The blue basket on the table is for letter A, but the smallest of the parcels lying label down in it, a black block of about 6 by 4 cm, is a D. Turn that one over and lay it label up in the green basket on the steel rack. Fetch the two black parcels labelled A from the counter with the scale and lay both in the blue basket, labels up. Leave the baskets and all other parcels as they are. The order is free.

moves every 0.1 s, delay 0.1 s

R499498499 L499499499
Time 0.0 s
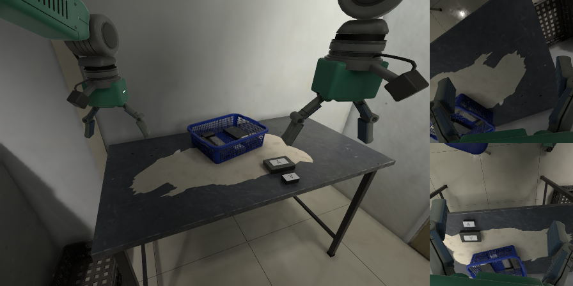C530 R546544326500600500400500495116e610478272 L439559360500600500400500495116e430477280 E497530

E491504
E468513
E434527
E400541
E373551
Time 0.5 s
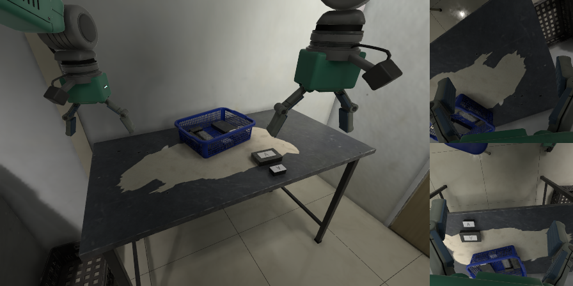C534 R531543333500600500402500480116e603476288 L420557350500600500402500480116e423476269 E488533

E360557
E362556
E380549
E410536
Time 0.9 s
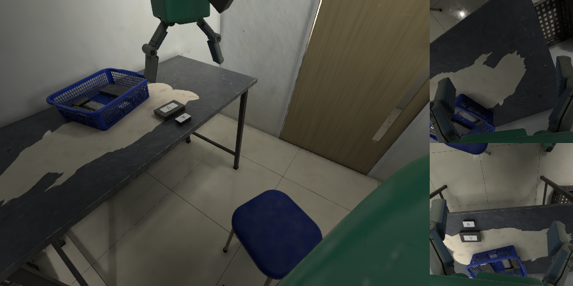C547 R471538337500600500428500431116e555472337 L368553292500600500428500431116e413471225 E456546

hold
hold
hold
hold
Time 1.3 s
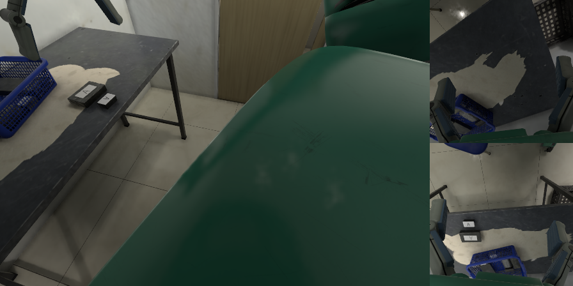C552 R446537328500600500446500416116e528470349 L357551260500600500446500416116e417470206 E442552

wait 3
E502500
E514498
E535494
E562488
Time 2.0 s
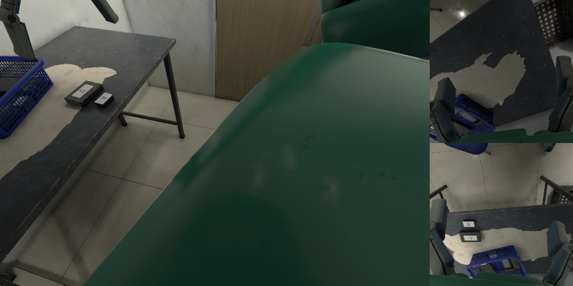C552 R448537329500600500444500417116e530470348 L357551263500600500445500417116e417470208 E444552

E590483
E616478
E639474
R500499498 E657470
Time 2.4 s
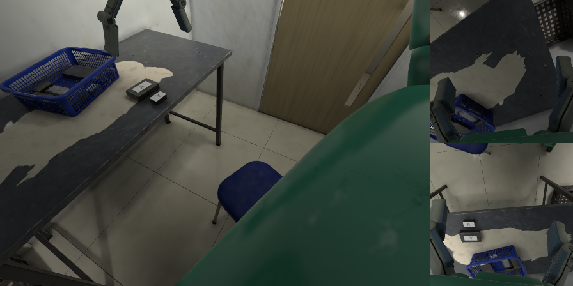C548 R487538340500600500418500443116e570471328 L378552311500600500418500443116e413471238 E465548

E670467
E679466
E681465
E678466
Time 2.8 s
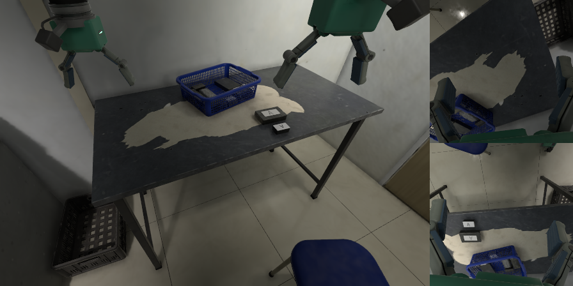C541 R560541320500600500400500510116e615474256 L459555369500600500400500510116e438473290 E505540

E669467
E656470
E637474
E613479
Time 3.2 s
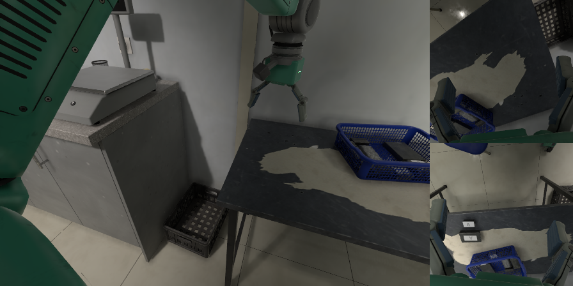C533 R603543257500600500431500572116e604477173 L558558360500600500430500572116e491476314 E546532

E586484
E557489
hold
hold
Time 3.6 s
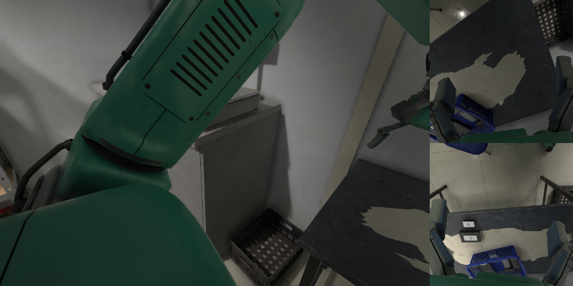C529 R606545218500600500461500592116e577478139 L600559330500600500460500592116e522478310 E566528

hold
hold
hold
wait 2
B500500502
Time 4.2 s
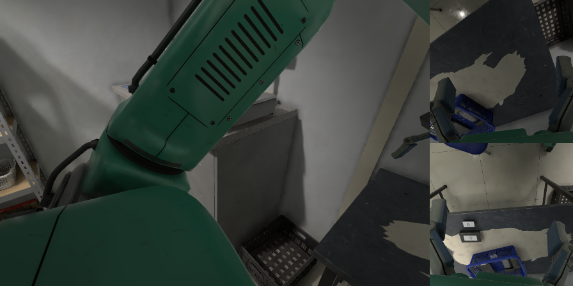C528 R606545215500600500463500593116e575478136 L603559327500600500463500593116e524478310 E568528

B502502509
B504503519
B506505529
B508507538
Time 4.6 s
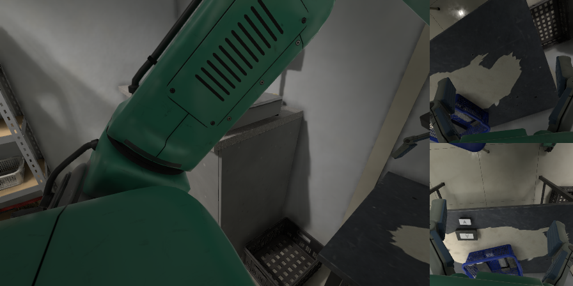C528 R606545215500600500463500593116e575478137 L603559327500600500463500593116e524478310 E568528

B510510548
B512511557
L498499502 B513512564
B514513570
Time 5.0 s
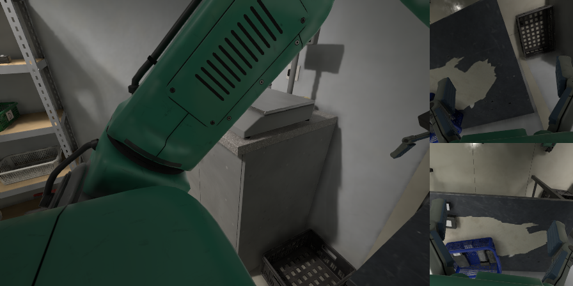C528 R606545215500600500463500593116e575478137 L603559328500600500463500593116e524478310 E568528

B515514575
B516515580
B516516583
B516516585
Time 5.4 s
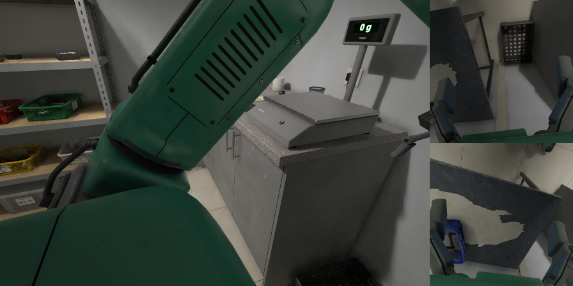C528 R606545215500600500463500593116e574478137 L603559327500600500463500593116e523478310 E568528

B516516585
B517516585
B516516582
B515515579
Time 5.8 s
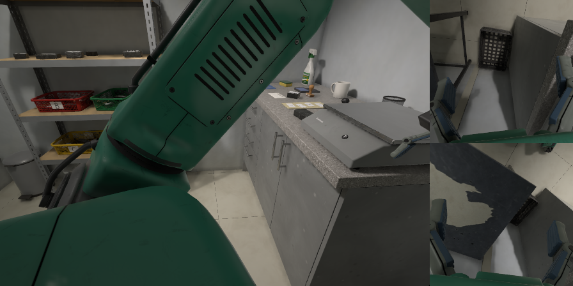C528 R606545215500600500463500593116e574478137 L603559327500600500463500593116e523478310 E568528

B514514574
B514513568
B513511561
B511510553
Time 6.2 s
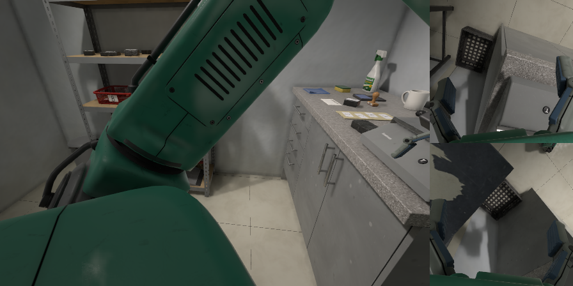C528 R606545215500600500463500593116e575478136 L603559327500600500463500593116e524478309 E568528

B509508545
B507506536
B505504526
B503503515
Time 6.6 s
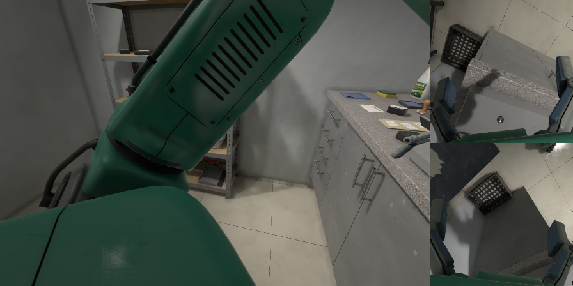C528 R606545214500600500463500593116e575478136 L603559327500600500463500593116e524478309 E568528

B501501508
B500495513
B499486527
B499478545
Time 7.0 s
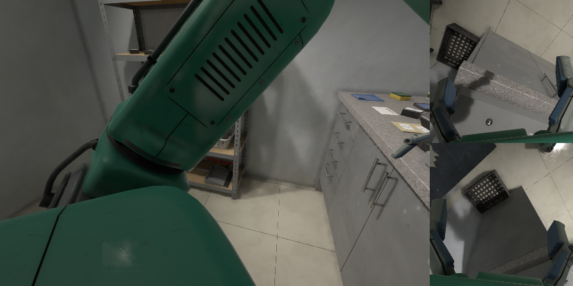C529 R606545214500600500463500593116e575478135 L603559326500600500463500593116e524478308 E568528

B500472558
B500468567
B500467570
B500469568
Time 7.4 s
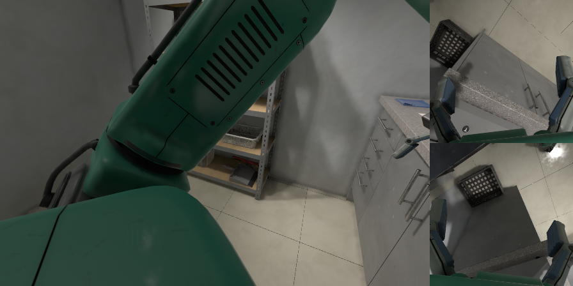C528 R606545214500600500463500593116e575478135 L603559326500600500463500593116e524478309 E568528

B500473560
B500479548
B500486531
hold
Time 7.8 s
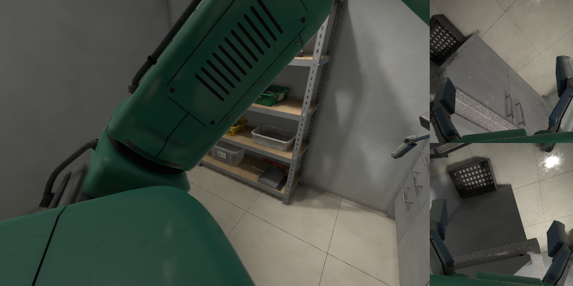C528 R606545215500600500463500593116e574478138 L603559327500600500463500593116e523478311 E568528

hold
hold
hold
hold
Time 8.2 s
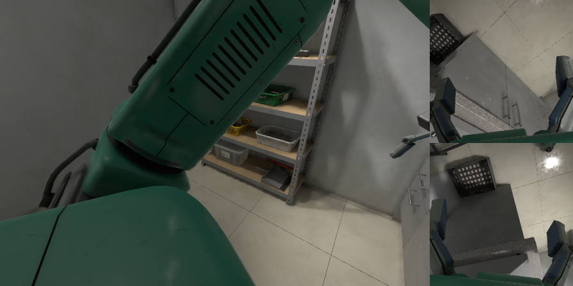C528 R605545215500600500463500593116e575478137 L603559327500600500463500593116e524478310 E568528

hold
L499498499 E497500
E483501
E458503
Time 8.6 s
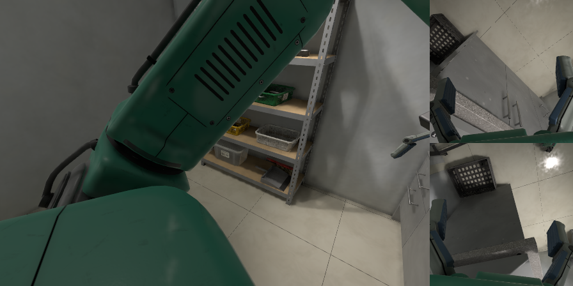C528 R606545216500600500462500592116e576478137 L602559329500600500462500592116e523478310 E567528

R498498501 E425505
E393507
E366508
E348509
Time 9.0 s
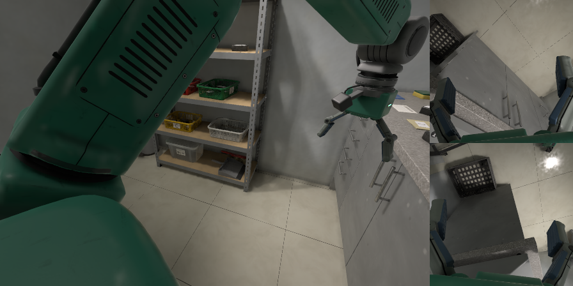C530 R603544257500600500431500572116e604478173 L558559360500600500431500572116e491477314 E546529

E339510
E340510
E352509
E374508
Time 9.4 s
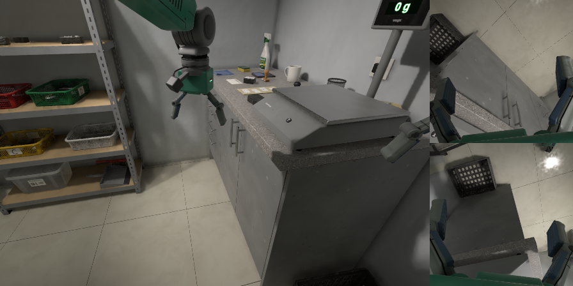C532 R564543316500600500401500514116e616477250 L465558369500600500401500514116e441476292 E508532

E404506
E440504
hold
hold
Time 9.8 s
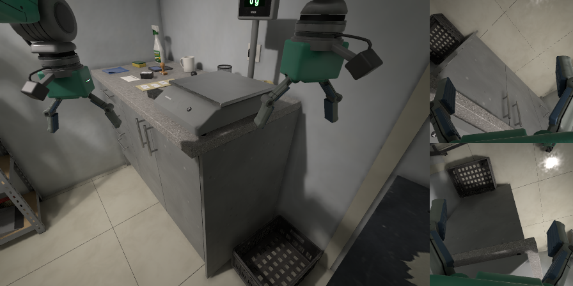C534 R532543333500600500402500481116e603476288 L421557351500600500402500481116e423476270 E489533

hold
hold
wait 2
R507501497500501500468
R517503494501502500500
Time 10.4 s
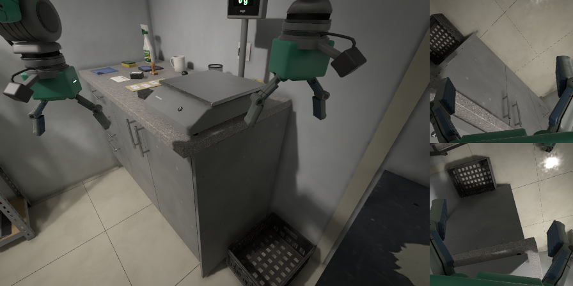C534 R532543333500600500402500480116e603476289 L419557350500600500402500480116e423476269 E488533

R531506490501504500500
R542509487501505500500
R553512484501507499500e549522483
R560514482501507499500e561542488
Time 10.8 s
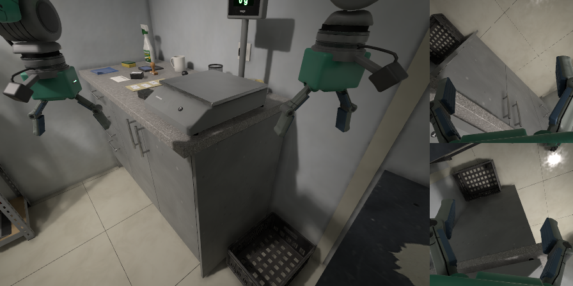C534 R548547328500600502401500487084e619481282 L419557350500600500402500480116e423476269 E488533

R563515482502508499500e567563491
R564515482502508499500e564575489
R563515482502508499500e555580483
R563515482501508498500e545578477
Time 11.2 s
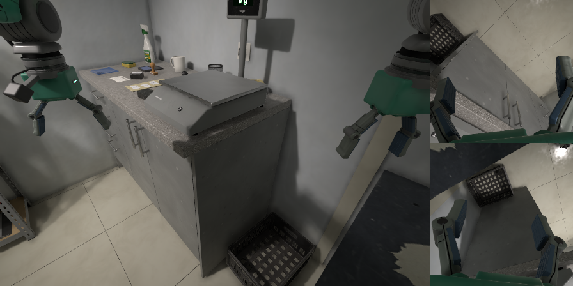C534 R573554321500600505400500498084e645511275 L419557350500600500402500480116e422476269 E488533

R563515481501509498500e535579472
R560513482501508498500e527575469
R545510486501506498500
R528505491500504498500
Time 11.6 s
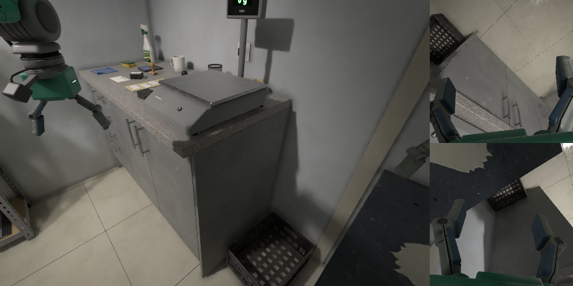C534 R597561315501600507400500509084e656541263 L419557350500600500402500480116e422476269 E488533

R517502494500503498500
R516502495e503514489 Le501502502
R517503494501502499500e504511485
R518503494500502499500e504506483
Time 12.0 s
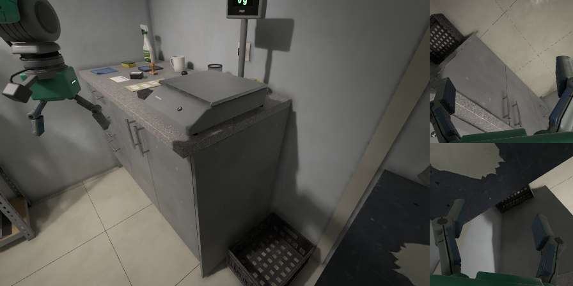C534 R604563313502600507401501512084e658548258 L419557350500600500402500480116e422476269 E488533

R517502494500503499500e504505483
R528506491501504499500e505509470
R546511486502506499500e504515454
R559513482502507500500e502517444 L500498498
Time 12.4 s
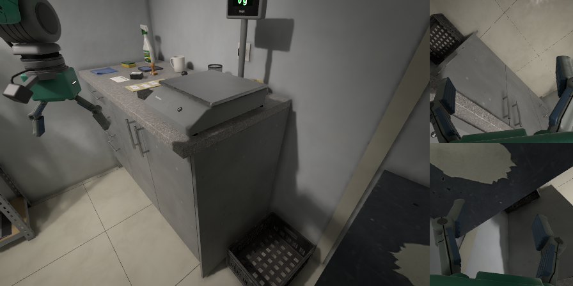C534 R617566309503600508402502518084e660552245 L419558350500600499402500480116e422476269 E488533

R562514481502508500500e499509441
R562515482502508499500e496495442
R563515482502508499500e493482444
R563514481502508499500e491472447
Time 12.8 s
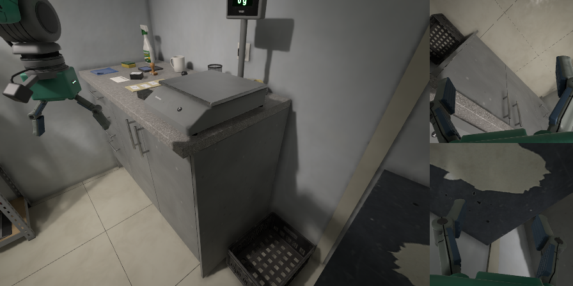C534 R643573302504599510404501529084e658552221 L419558350500600500402500480116e422476269 E488533

R563514481502508499500e491473458
R563515482502508498500e492485472
R563515483502509499500
R563516482502509499500
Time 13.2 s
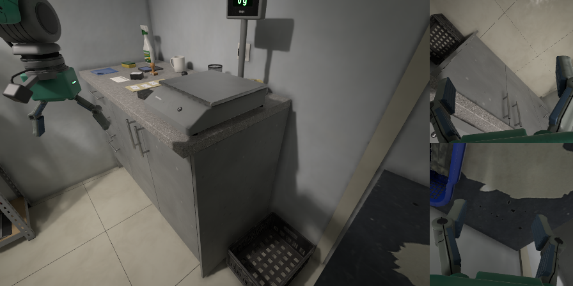C534 R669579295506599511408501540084e654544207 L419558350500600500402500480116e422476270 E488533

R563516482502508499500
R563516482502508499500
R563516483502508499500
R558515484502508499500e502507507
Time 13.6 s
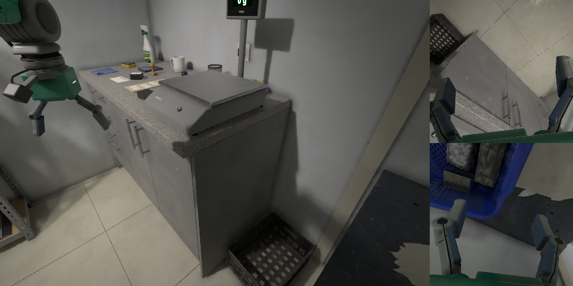C533 R695586287508599513414500550084e654545205 L419558350500600500402500480116e421476270 E488533

R552514486502507499500e504509512
R540511489502505499500e505506513
R528508493501504499500
R515504496
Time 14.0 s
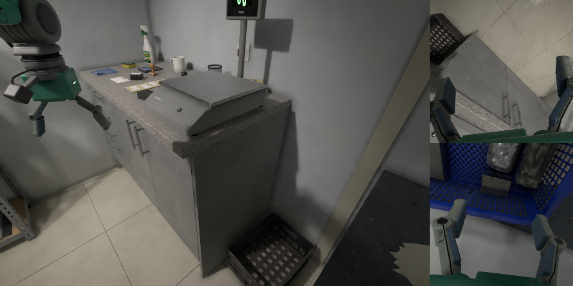C533 R713591282509599514418500557084e655547209 L418558350500600500402500480116e421476270 E488533

R505500499
hold
hold
hold
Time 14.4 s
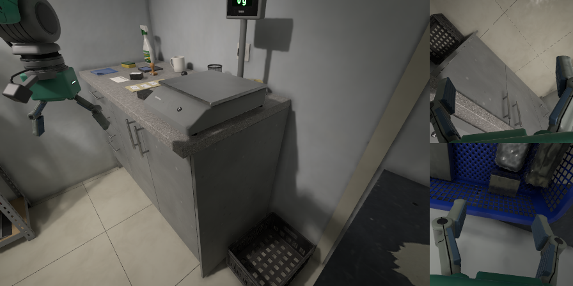C533 R715591282510599514418500557084e655547209 L418557350500600500402500480116e421476270 E488533

hold
hold
R498497499
R497497499
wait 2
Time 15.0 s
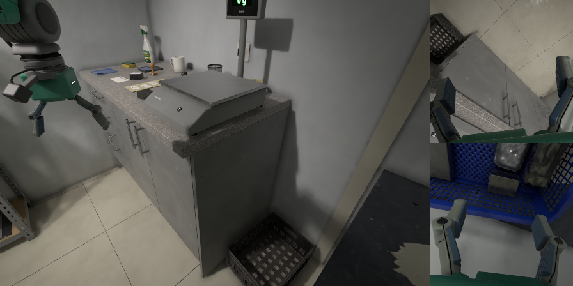C533 R714591282510599514418500557084e655547209 L418557350500600500402500480116e421476270 E488533

hold
R500505500
R500514501
R501526502
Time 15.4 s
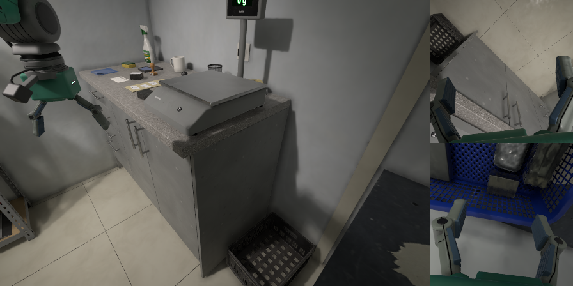C533 R714594282510599514418500557084e655547209 L418558350500600500402500480116e421476270 E488533

R502534503
R503540504e502514509
R503541504
R503537504
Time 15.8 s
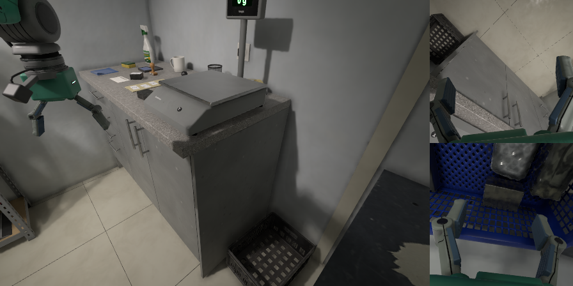C533 R716610284510599514418500558084e655552212 L418557350500600500402500480116e421476270 E488533

R502529503
R501521503
R501515501501501500500
R500507500
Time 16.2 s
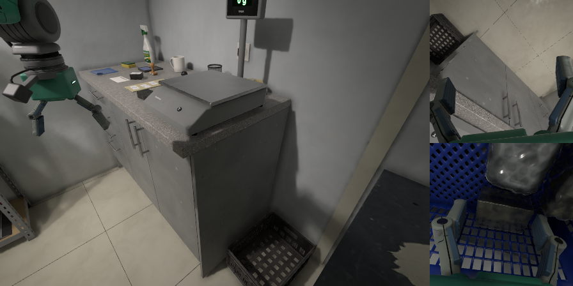C534 R717621286510599514418500558084e656554214 L418557350500600500402500480116e421476270 E488533

hold
R499498500
R499498499
R499498499500500499471
hold
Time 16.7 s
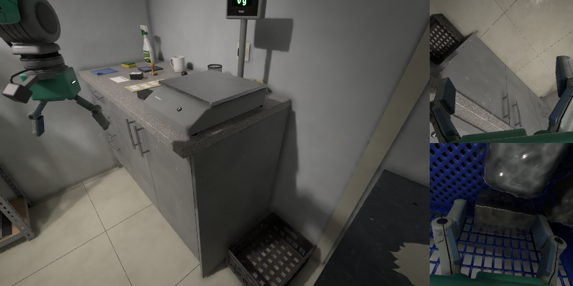C534 R717622286510598514419500558084e656554214 L418557350500600500402500480116e421476270 E488533

hold
hold
hold
hold
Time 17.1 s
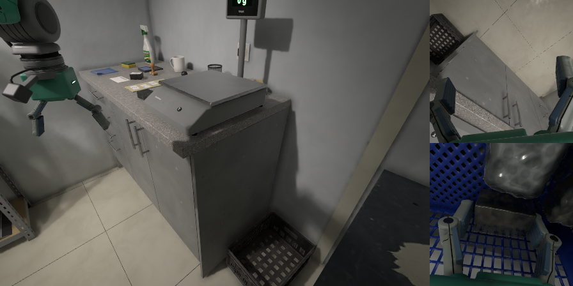C534 R717622286511598514419500558061e656554214 L418557350500600500402500480116e421476270 E488533

hold
R499498499500500500493
hold
hold
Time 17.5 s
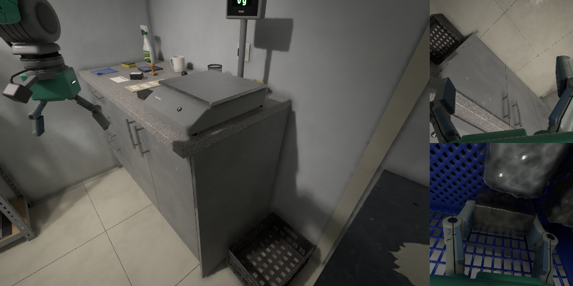C534 R717622286511598514419500558061e656554214 L418557350500600500402500480116e421476270 E488533

R498490498 L499499499500500500460
R497480497e499498497 L499499499500500500460
R496465494e499494494 L499499498500500500460
R495453492e499491493 L499498498
